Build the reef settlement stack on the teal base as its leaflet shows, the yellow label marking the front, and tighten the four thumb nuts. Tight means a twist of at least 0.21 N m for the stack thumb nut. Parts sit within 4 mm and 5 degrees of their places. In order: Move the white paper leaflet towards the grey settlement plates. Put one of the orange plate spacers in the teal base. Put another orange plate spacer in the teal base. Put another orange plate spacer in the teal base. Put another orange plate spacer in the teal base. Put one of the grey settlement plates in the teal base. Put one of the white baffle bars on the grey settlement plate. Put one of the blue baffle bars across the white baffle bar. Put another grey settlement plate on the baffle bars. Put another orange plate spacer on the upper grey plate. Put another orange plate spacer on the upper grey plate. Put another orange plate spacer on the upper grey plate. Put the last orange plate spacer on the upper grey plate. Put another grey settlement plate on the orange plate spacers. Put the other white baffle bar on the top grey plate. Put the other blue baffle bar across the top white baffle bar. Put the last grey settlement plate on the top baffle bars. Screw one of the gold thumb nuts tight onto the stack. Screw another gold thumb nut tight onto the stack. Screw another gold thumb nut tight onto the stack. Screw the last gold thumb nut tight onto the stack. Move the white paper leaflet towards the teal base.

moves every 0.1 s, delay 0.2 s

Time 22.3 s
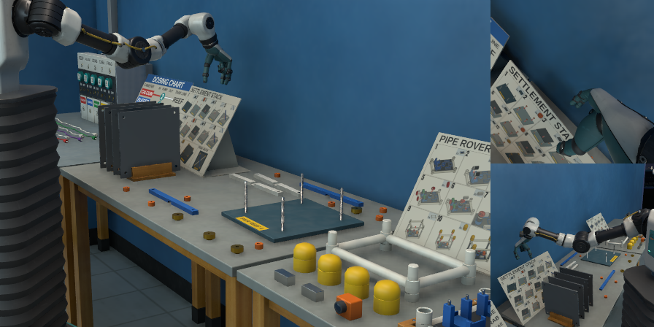C513 R468578931490599492568513572076t515501625i523591625m507593625r490540567l479539560e403547863

R476497490504476498500t500511500i500489500m500488500
R474497489503476499500t500510500i500495500m500493500
R472497487503476499500t500503500i500495500m500495500
R471497487503476499500t500502500i500496500m500497500
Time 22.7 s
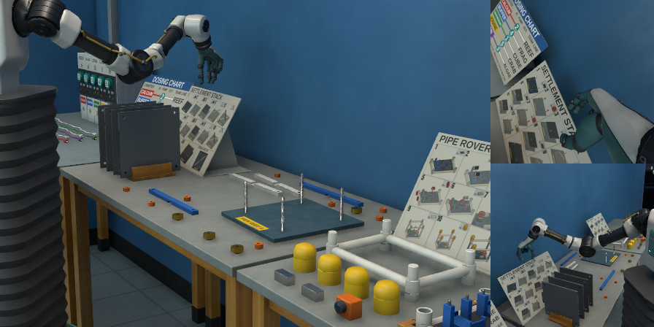C513 R459578928496600496541506591046t515516625i523577626m507577625r490540567l479539560e405558852

R470497485503475499500i500498500m500498500
R469497484502475500500t501511498i500494499m500494499r500500498l500500499
R470497484502477500500t500504499i500497499m500498499r500500499l500499500
R472496486501479500500t501510498i500494499m500495499r500500498l500500498
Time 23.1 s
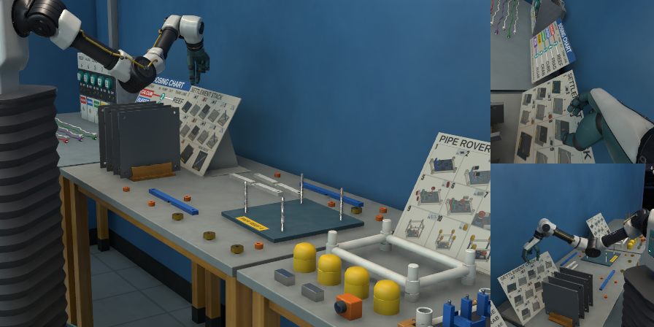C513 R447577922500600499503501600036t515521624i523572625m506572625r490540566l479539559e410564837

R479497489501485500500t499496501i500503501m500502501r500500501l500500501
R489497495i500503501
R497498498500498501500
R499498500t500498500
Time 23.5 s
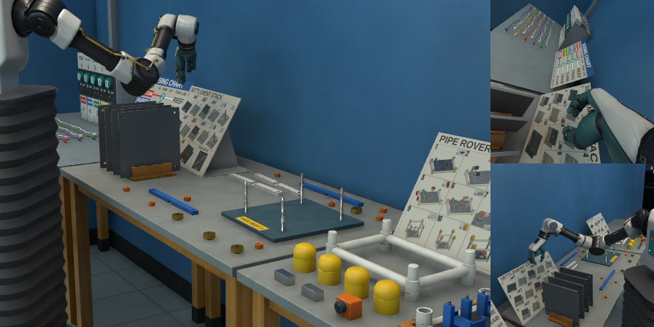C513 R438577917501600500482500598033t515523624i523571626m507571625r490540566l478539559e413564830

hold
hold
hold
B499500500
B494498499
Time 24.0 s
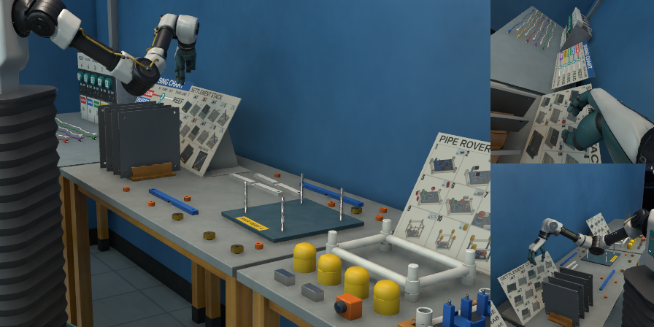C513 R439577917500600500481500598035t515522624i523572626m506572626r490540566l478539560e413564831

B488495497
B482492495
B475490494
B469488493
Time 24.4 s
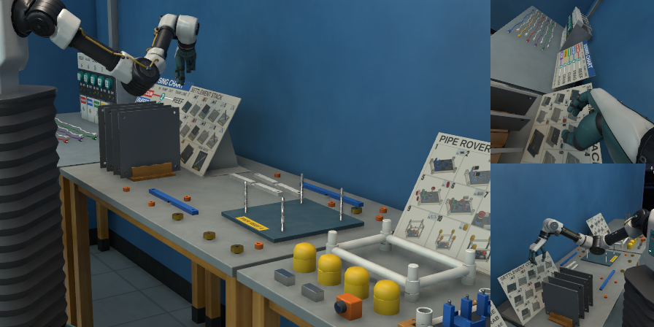C513 R439577915500600500482500598035t515522624i523572626m506572626r490540566l478539560e413564827

B464486491
B460484490
B456482489
B453481489
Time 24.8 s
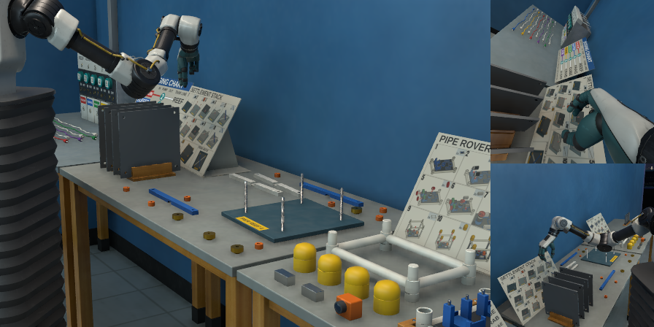C513 R444577895500600500484500599035t515522624i523572626m506572626r490540566l478539560e416563806

B450480488
B448479487
B447479487
B448479487
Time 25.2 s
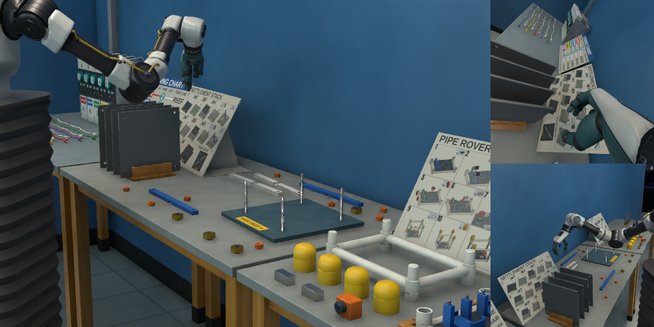C513 R449577869500600500488500599035t515522624i523572626m506572626r490540566l478539560e418564780

B449480487
B450480488
B453481489
B457483489
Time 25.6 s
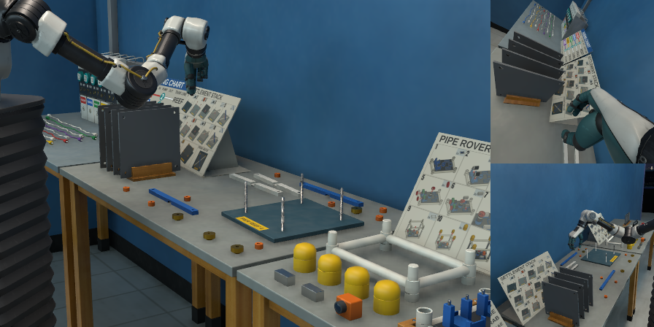C513 R454577839500600500492500600035t515522624i523572626m506572626r490540566l478539560e419564752

B460484490
B465486492
B469488493
B475490494
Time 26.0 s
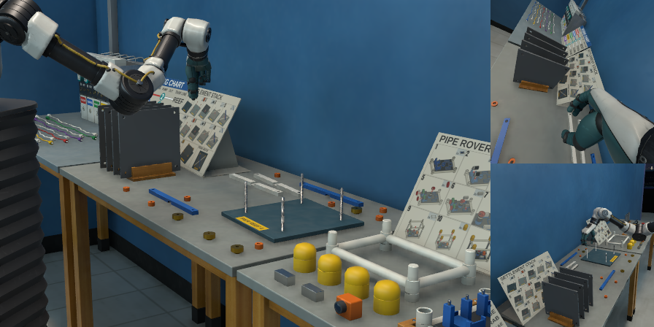C513 R456577815500600500495500600035t515522624i523572626m506572626r490540566l478539560e419564730

B481492495
B488495497
B494498498
hold
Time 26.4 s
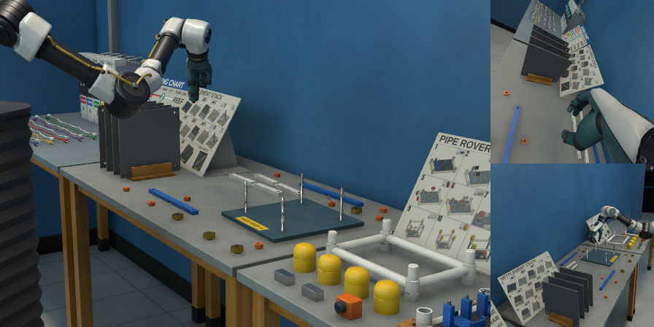C513 R458577801500600500496500600035t515522624i523572626m507572626r490540566l478539560e419564719

hold
hold
hold
hold
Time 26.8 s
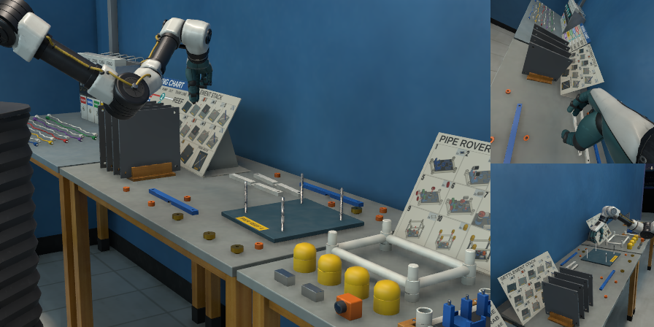C513 R458577801500600500497500600035t515522624i523572626m507572626r490540566l478539560e419564719

hold
hold
hold
hold
